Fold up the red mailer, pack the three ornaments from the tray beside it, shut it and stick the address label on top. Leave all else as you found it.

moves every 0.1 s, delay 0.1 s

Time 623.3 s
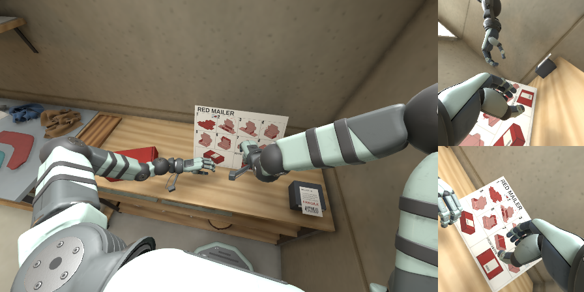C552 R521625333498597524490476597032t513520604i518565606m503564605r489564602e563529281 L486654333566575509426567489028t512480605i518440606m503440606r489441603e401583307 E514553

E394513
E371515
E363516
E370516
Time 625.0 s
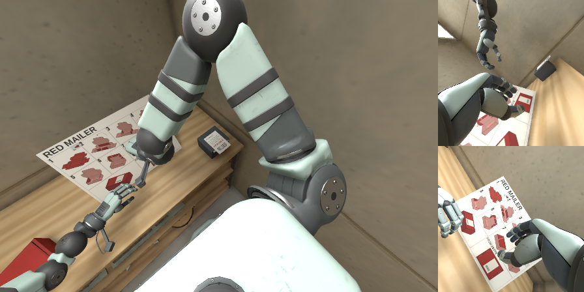C558 R430623314480597512417476550032t513520604i518565606m503564605r489564602e497527316 L417653290534573559464568436028t512480605i518440606m503440606r489441603e380583206 E461559

L549505521503501498500
L549506521503501499500
L549506522503501499500
L549506522504501498500e516527528
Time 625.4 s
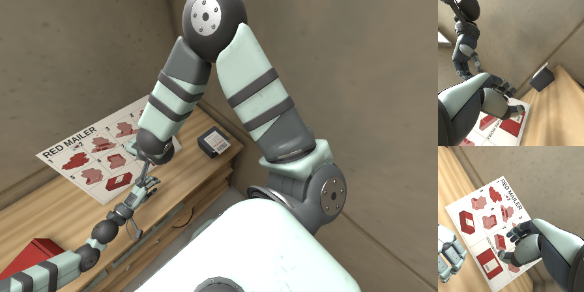C558 R430623314480597512417476550032t513520604i518565606m503564605r489564602e497527316 L437656299536570562465572440028t512480605i518440606m503440606r489441603e383591218 E461559

L549505521504501498500
L549506521503501498500
L548506522503501498500
L548506522504500498500
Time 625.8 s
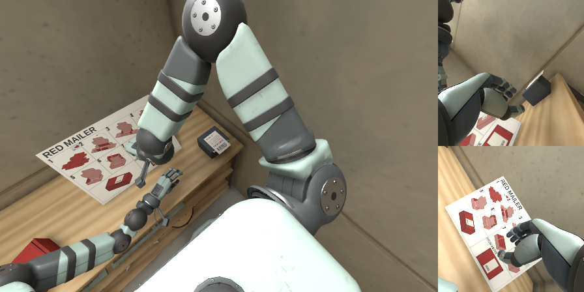C558 R430623314480597512417476550032t513520604i518565606m503564605r489564602e497527316 L457659308540565564466576444028t512480605i518440606m503440606r489441603e391602230 E461559

L549506521504501499500
L549505521503501499500
L548505521503501498500e535524519
L546506520503501498500
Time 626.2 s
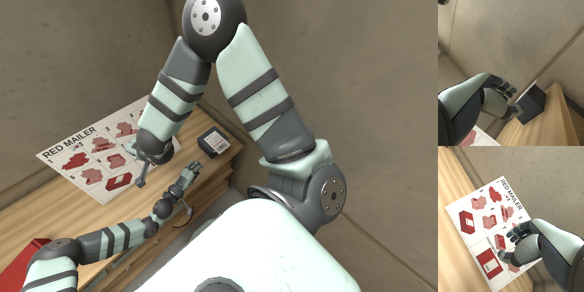C558 R430623314480597512417476550032t513520604i518565606m503564605r489564602e497527316 L478661317542561567468579448028t512480605i518440606m503440606r489441603e404612241 E461559

L541505518503501499500
L533503514503500499500
L519502508
L507501502
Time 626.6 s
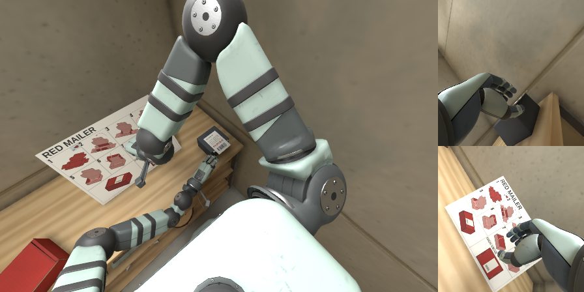C558 R430623314480597512417476550032t513520604i518565606m503564605r489564602e497527315 L493663324544557569469582452028t512480605i518440606m503440606r489441603e418620247 E461559

hold
hold
hold
L500499499
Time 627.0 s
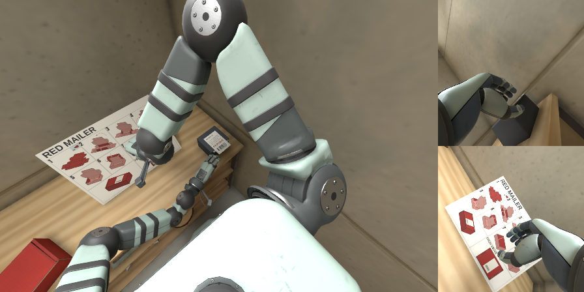C558 R430623314480597512417476550032t513520604i518565606m503564605r489564602e497527316 L494664325544557569469582452028t512480605i518440606m503440606r489441603e420621248 E461559

L501500504
L504501513
L506501520
L506500521
L505500518
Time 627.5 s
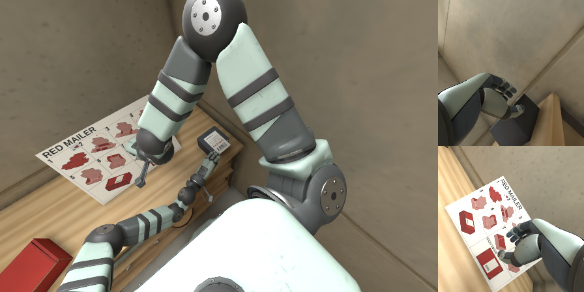C558 R430623314480597512417476550032t513520604i518565606m503564605r489564602e497527316 L495664330544557569469582452028t512480605i518440606m503440606r489441603e424621250 E461559

L504500515
L503499514
L503499513
L502499510
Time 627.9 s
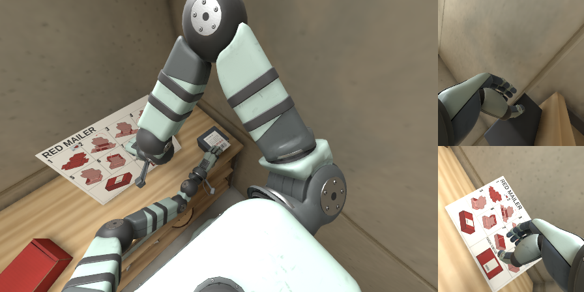C558 R430623314480597512417476550032t513520604i518565606m503564605r489564602e497527316 L497664337544557569469582452028t512480605i518440606m503440606r489441603e429621253 E461559

L502499505
hold
hold
hold
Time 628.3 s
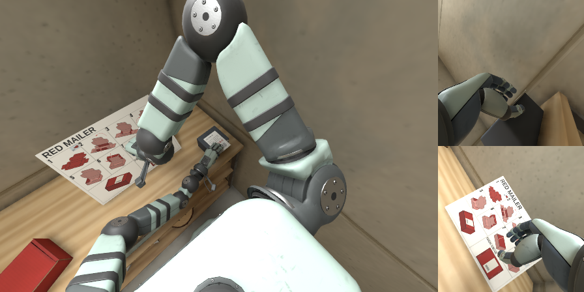C558 R430623314480597512417476550032t513520604i518565606m503564605r489564602e497527315 L498664340544557569469582452028t512480605i518440606m503440606r489441603e431621254 E461559

hold
Lt500497500i500503500m500502500r500503500
Lt500493500i500506500m500506500r500506500
Li500506500
Lt500495500i500506500m500506500r500506500
Lt500495500i500506500m500506500r500506500
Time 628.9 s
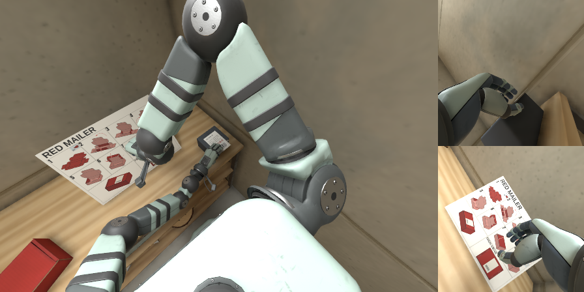C558 R430623314480597512417476550032t513520604i518565606m503564605r489564602e497527316 L498664340544557569469582452018t512475605i518445606m504445606r489445603e431621254 E461559

Lt500495500i500506500m500506500r500506500
Lt500498499i500502499m500501499
Lt501490497i500507498m500504498
Lt500499500i500502500m500502500
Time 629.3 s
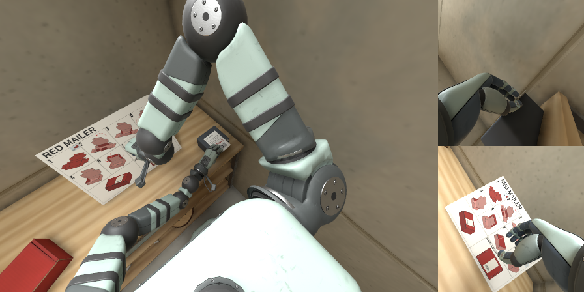C558 R430623314480597512417476550032t513520604i518565606m503564605r489564602e497527316 L498664340544557569469582452007t512470605i518451606m504451606r489452603e431621254 E461559

Lt501495498i500503499m500502499
Lt502486494i499508496m500504498r500504499
L500500499t503479490i499512494m500506497
Lt502483492i499510496m500505498r501505498
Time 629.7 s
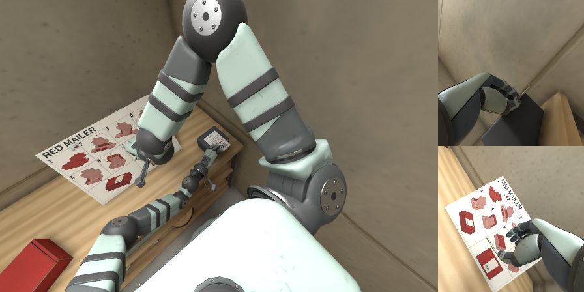C558 R430623314480597512417476550032t513520604i518565606m503564605r489564602e497527316 L498664340544557569469582452000t513466603i518454604m503452604r489453603e431621254 E461559

Lr501505498
Lt502485494i499510496m501505498
Lt502487494
Lt501489495i500508496
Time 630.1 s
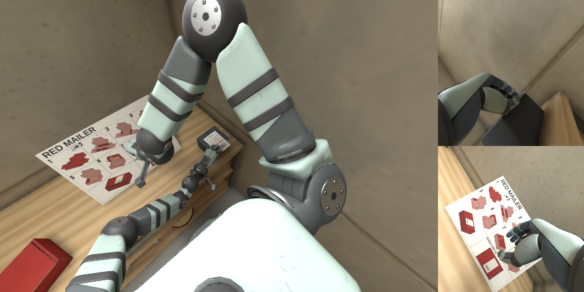C558 R430623314480597512417476550032t513520604i518565606m503564605r489564602e497527316 L498664340544557569469582452000t513464602i517455604m503453604r489453602e431621254 E461559

Lt501491496i500507497m500503498
Lt501492497i500506498m499503499r501504499
L500500498t501493497i499505498m499502499r501503499
L500497498
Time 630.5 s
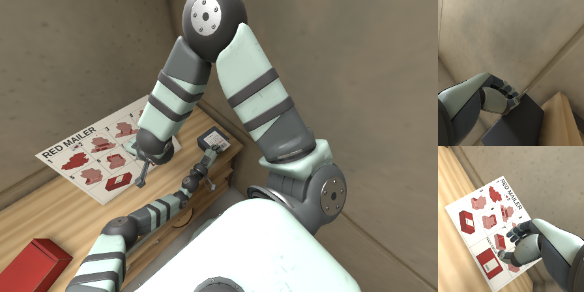C558 R430623314480597512417476550032t513520604i518565606m503564605r489564602e497527316 L497664340544557569469582452000t513465603i518455604m504453604r489454602e431621254 E461559

L500493498t501492497i499505498
L500489499
L500487499
L500486498i500506498
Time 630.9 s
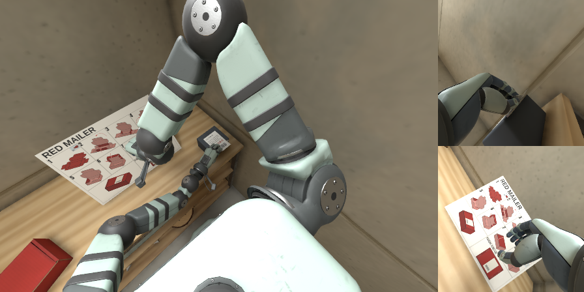C558 R430623314480597512417476550032t513520604i518565606m503564605r489564602e497527315 L498662340544557569469582452000t512464603i517455604m503454604r490455602e429620254 E461559

L501485499500501500500m501501500e491493501
L500481499
L499479498t501494498
L499476495
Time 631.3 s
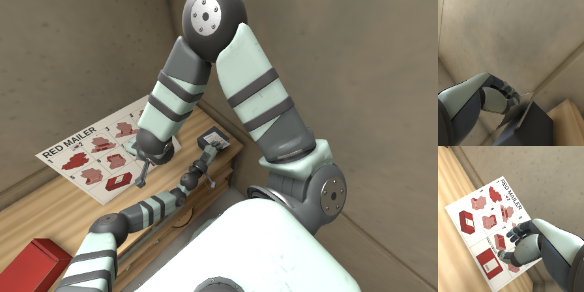C558 R430623314480597512417476550032t513520604i518565606m503564605r489564602e497527316 L498656340545557569469582452000t513464603i517455605m504454604r490456602e425617255 E461559

L500475494t501495498i500505498
L500484495
Lt500496499m499500501
L500499499i500504499r499500500
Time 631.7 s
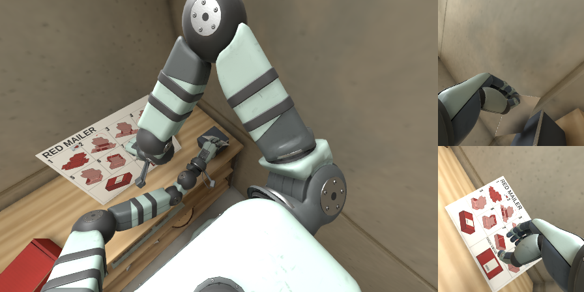C558 R430623314480597512417476550032t513520604i518565606m503564605r489564602e497527316 L497647339545557569469582452000t513464603i518455605m504454604r490456602e420611257 E461559

Lt500496499m500501500
L500499497t500498499i500502499m500500499
L498496485t500499500m500499500
L495492472t500501500i500501499
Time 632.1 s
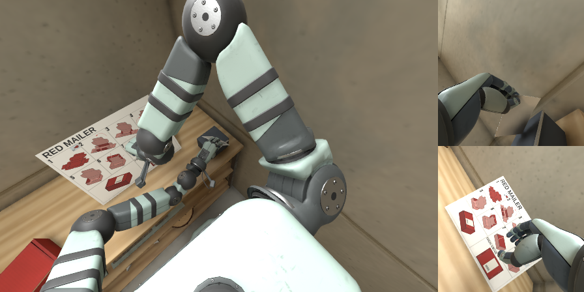C558 R430623314480597512417476550032t513520604i518565606m503564605r489564602e497527315 L497647338545557569469582452000t513465603i518455605m503454605r489455602e420611257 E461559

L489489460500499500500e474498482
L483489454r501501500e470498476
L473492457500497500500t500498500
L465496463500496500500t500495499i499502500m500501500
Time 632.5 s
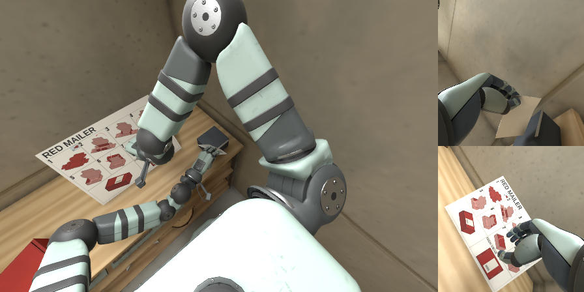C558 R430623314480597512417476550032t513520604i518565606m503564605r489564602e497527316 L493643324544558569469582451000t513466603i518455604m503453605r489455602e409610250 E461559

L459499468500495500500t501494498i499503499m500501499
L456500472501495500500t500496498
L455500474501494500500t500498499i500503499m500501500
L456501473500494500500t500499500i500502500e476491461
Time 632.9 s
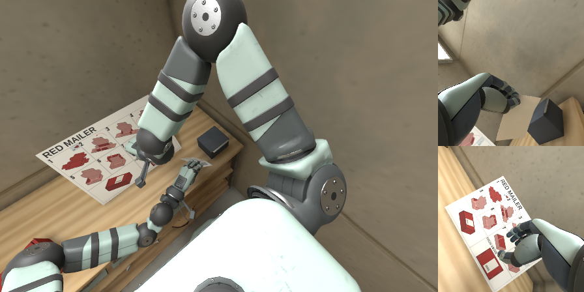C558 R430623314480597512417476550032t513520604i518565606m503564605r489564602e497527316 L476642310539558572472582450000t513465603i517455605m503454604r490456602e397607237 E461559

L456501473500494499500t500498500i500503500
L456501473500495500500i500502500
L456500473500495500500t500499500
L457501474500494500500i500501499m500499500
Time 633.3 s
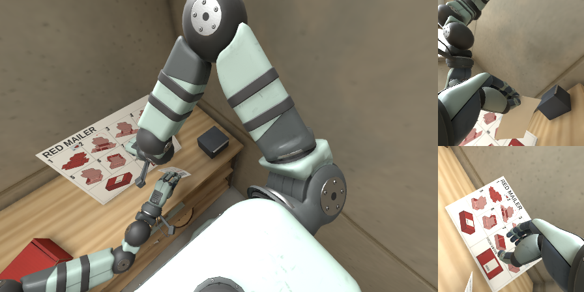C558 R430623314480597512417476550032t513520604i518565606m503564605r489564602e497527316 L456642299533557575477582447000t513466604i518455605m503455605r490456602e388602221 E461559

L462501477500495500500t500501500i500500499
L470501482500496500500
L483500490
hold
